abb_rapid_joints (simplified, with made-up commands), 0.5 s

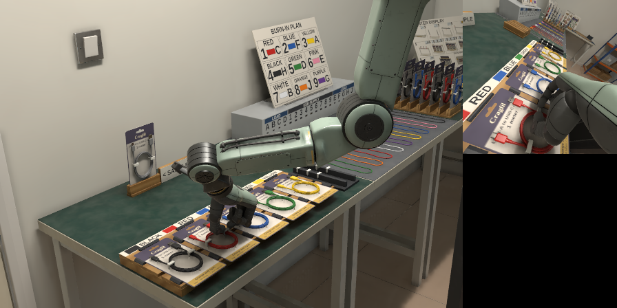R joints -29 5 77 -29 -101 137, 457 76 17, 16 2 -99, -27 -96 -6, 5, tips 23 37 129, 25 67 131, 8 54 75, -13 51 67. Torso joints 840. Base. Camera -150 1061 679, 48 -80 -37, -87 -50 -4
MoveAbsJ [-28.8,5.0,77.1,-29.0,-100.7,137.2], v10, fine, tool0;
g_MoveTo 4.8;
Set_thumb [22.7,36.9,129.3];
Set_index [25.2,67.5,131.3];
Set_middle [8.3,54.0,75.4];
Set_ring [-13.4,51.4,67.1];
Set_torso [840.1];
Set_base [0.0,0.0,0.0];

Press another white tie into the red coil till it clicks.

MoveAbsJ [-28.8,5.0,76.5,-28.9,-100.2,137.4], v10, fine, tool0;
g_MoveTo 0.0;
Set_thumb [22.9,44.2,125.7];
Set_index [25.9,60.0,126.8];
Set_middle [8.4,53.2,76.0];
Set_ring [-13.3,51.0,67.3];
Set_base [0.2,0.0,0.0];
